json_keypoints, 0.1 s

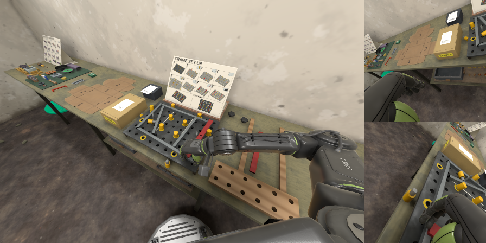R 349 -91 892, 0 0 -100, 68 73 0, 34, tips 15 22 124, 23 72 126, 6 72 125, -10 40 66, -21 39 59. L 302 431 1178, 0 0 -100, -100 0 0, 96, tips 15 12 123, 21 -106 124, 4 -106 125, -13 -107 122, -28 -104 102. Base. Head -10 45. Camera 101 -13 1391, 70 -12 -71, -18 -98 0
{"right": {"points": [349.0, -90.1, 1012.0, 330.2, -110.5, 892.2, 367.0, -70.6, 891.9], "thumb": [14.7, 22.2, 124.3], "index": [23.4, 71.5, 125.6], "middle": [6.4, 71.6, 125.3], "ring": [-9.7, 40.0, 65.9], "little": [-21.2, 39.3, 59.2]}, "left": {"points": [302.2, 431.3, 1298.3, 244.2, 431.2, 1178.3, 360.2, 431.3, 1178.3], "thumb": [15.1, 12.0, 123.1], "index": [21.1, -105.7, 124.2], "middle": [4.0, -106.2, 125.3], "ring": [-12.5, -106.9, 121.5], "little": [-28.1, -104.4, 102.2]}, "base": [0.0, 0.0, 0.000], "head": [-0.176, 0.784]}

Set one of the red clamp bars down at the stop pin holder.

{"right": {"points": [355.9, -96.2, 1011.5, 337.2, -116.7, 891.7, 373.9, -76.9, 891.4], "thumb": [14.8, 22.1, 124.3], "index": [23.3, 71.6, 125.6], "middle": [6.3, 71.7, 125.3], "ring": [-9.8, 40.0, 65.8], "little": [-20.7, 39.4, 59.0]}, "left": {"points": [302.0, 431.3, 1298.3, 244.0, 431.4, 1178.2, 360.0, 431.5, 1178.3]}, "head": [-0.175, 0.784]}
